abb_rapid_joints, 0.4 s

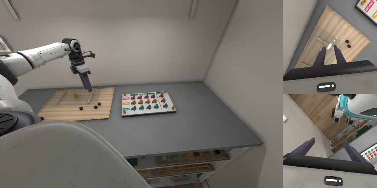R joints -8 136 51 107 -34 102 -130, 292 -232 383, 0 0 -100, 0 100 0, 128. L joints 78 97 -77 74 -88 91 -22, 304 682 86, 0 -1 -100, 0 -100 1, 36. Torso joints 326. Base. Head 43 39. Camera 133 58 486, 57 53 -63, 68 -73 0
T_ROB_R: MoveAbsJ [-8.1,136.2,51.2,107.1,-33.5,102.3,-130.5], vmax, fine, tool0;
T_ROB_R: g_MoveTo 128.0;
T_ROB_L: MoveAbsJ [77.7,96.7,-77.1,74.1,-88.4,91.4,-22.4], vmax, fine, tool0;
T_ROB_L: g_MoveTo 36.1;
Set_torso [325.6];
Set_base [0.0,0.0,0.0];
Set_head [43.0,39.0];

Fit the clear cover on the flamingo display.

T_ROB_R: MoveAbsJ [-8.2,136.2,51.2,107.4,-33.6,102.2,-130.4], vmax, fine, tool0;
T_ROB_L: MoveAbsJ [81.1,98.9,-81.8,64.0,-88.2,90.4,-1.6], vmax, fine, tool0;
Set_torso [327.3];
Set_base [-0.1,0.0,0.0];
